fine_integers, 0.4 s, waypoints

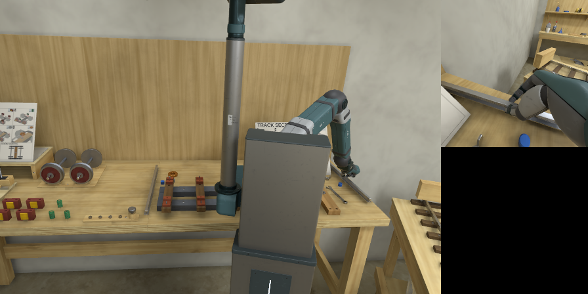R 633 -358 36, 56 17 -81, 30 -96 0, 1, tips 15 35 124, 16 57 125, 6 44 68. Base. Camera -987 37 781, 91 16 -37, 19 -98 4
63273,-35842,3633,-28737,-4342,-9273,51,1474,3493,12431,1613,5693,12546,617,4394,6757,0,0,0

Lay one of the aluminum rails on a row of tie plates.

63241,-35841,7771,-28735,-4346,-9277,0,1615,4500,12048,1778,4656,12185,618,4397,6413,-4,0,-3
